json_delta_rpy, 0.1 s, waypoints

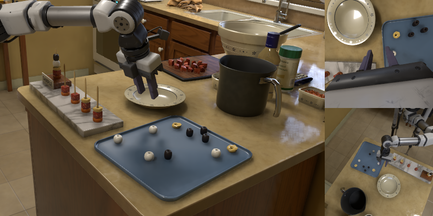R 767 -58 103, 39 4 -92, 9 -100 0, 37. Camera 142 -720 466, 66 63 -41, 71 -70 7

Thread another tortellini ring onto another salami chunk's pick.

{"arm": {"position": {"x": 28.1, "y": -34.4, "z": -24.5}, "rotation": {"roll": -0.2, "pitch": -0.9, "yaw": -0.9}}}
